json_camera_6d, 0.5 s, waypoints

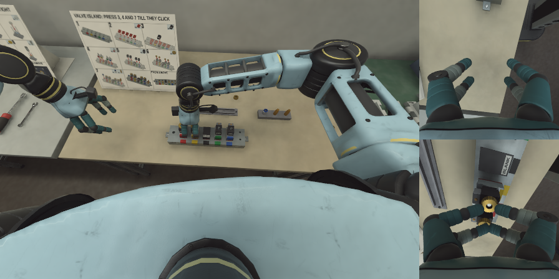R -81 -47 540, -15 41 90, 15 91 -39, 14, tips 19 -14 108, 19 15 108, -19 6 108, -19 -6 108. L -350 -65 468, 21 37 90, 7 92 -39, 58, tips 19 37 131, 19 -37 131, -19 -36 131, -19 37 131. Base. Camera 570, 0 -40 -92
{"right": {"position": [-0.081, -0.047, 0.540], "rotation": [0.978, -0.073, 0.197, 0.147, 0.908, -0.392], "gripper": 0.014, "thumb": [0.019, -0.014, 0.108], "index": [0.019, 0.015, 0.108], "middle": [-0.019, 0.006, 0.108], "ring": [-0.019, -0.006, 0.108]}, "left": {"position": [-0.350, -0.065, 0.468], "rotation": [0.974, -0.149, -0.170, 0.072, 0.917, -0.392], "gripper": 0.058, "thumb": [0.019, 0.037, 0.131], "index": [0.019, -0.037, 0.131], "middle": [-0.019, -0.036, 0.131], "ring": [-0.019, 0.037, 0.131]}, "base": [0.000, 0.000, 0.000]}

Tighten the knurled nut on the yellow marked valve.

{"right": {"position": [-0.076, -0.062, 0.549], "rotation": [0.748, 0.654, -0.117, -0.654, 0.694, -0.302], "gripper": 0.000, "thumb": [0.019, -0.012, 0.107], "index": [0.019, 0.009, 0.105], "middle": [-0.019, 0.001, 0.106], "ring": [-0.019, -0.002, 0.106]}, "left": {"position": [-0.350, -0.065, 0.468], "rotation": [0.973, -0.151, -0.172, 0.073, 0.917, -0.393], "gripper": 0.058, "thumb": [0.019, 0.037, 0.131], "index": [0.019, -0.037, 0.131], "middle": [-0.019, -0.036, 0.131], "ring": [-0.019, 0.037, 0.131]}, "base": [0.000, 0.000, 0.000]}
